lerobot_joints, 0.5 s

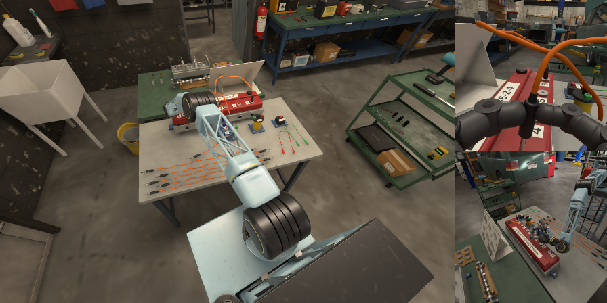R joints -1 81 14 51 -96 100 -138, 924 -177 227, -1 -100 -4, -100 1 0, 7, tips 0 -17 156, 30 94 176, 0 14 159, -30 101 174. Torso joints 632. Base. Camera 6 170 974, 53 -27 -81, -45 -89 0
{"j1.pos": -0.7, "j2.pos": 81.4, "j3.pos": 13.8, "j4.pos": 50.8, "j5.pos": -96.3, "j6.pos": 100.3, "j7.pos": -138.3, "grip.pos": 5, "thumb_x.pos": 0.0, "thumb_y.pos": -17.2, "thumb_z.pos": 156.2, "index_x.pos": 30.3, "index_y.pos": 94.1, "index_z.pos": 175.8, "middle_x.pos": 0.0, "middle_y.pos": 13.6, "middle_z.pos": 158.7, "ring_x.pos": -30.3, "ring_y.pos": 101.5, "ring_z.pos": 174.3, "t1.pos": 632.1, "forward.pos": 0.0, "left.pos": 0.0, "turn_left.pos": 0.0}

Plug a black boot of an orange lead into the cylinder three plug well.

{"j1.pos": -1.8, "j2.pos": 83.2, "j3.pos": 12.3, "j4.pos": 49.0, "j5.pos": -96.4, "j6.pos": 101.3, "j7.pos": -145.4, "grip.pos": 0, "thumb_x.pos": 0.0, "thumb_y.pos": -0.7, "thumb_z.pos": 146.4, "index_x.pos": 30.3, "index_y.pos": 94.1, "index_z.pos": 175.8, "middle_x.pos": 0.0, "middle_y.pos": -13.2, "middle_z.pos": 140.9, "ring_x.pos": -30.3, "ring_y.pos": 108.1, "ring_z.pos": 169.8, "t1.pos": 632.1, "forward.pos": 0.0, "left.pos": 0.0, "turn_left.pos": 0.0}
